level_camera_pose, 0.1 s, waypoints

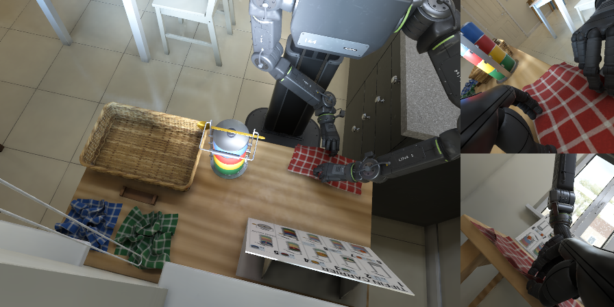R 433 1063 500, 4 74 -67, 5 -67 -74, 3, tips 14 34 102, 20 49 104, 5 50 104, -8 34 51, -18 33 46. L 391 1041 399, -2 100 1, 93 3 -35, 46, tips 13 -10 104, 20 -68 105, 5 -68 105, -8 -34 56, -18 -33 50. Base. Camera 1069, 4 91 42, 100 -4 0
R608766375504574433505433426003t500500500i500500500m500500500r500500500l500500500 L598760350498600501593503465046t500500500i500500500m500500500r500500500l500500500 B500500500

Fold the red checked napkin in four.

R608766375504574433505433426000t500502500m500498500r500500498 L598763350498600501593503465046r500500498 B500501500
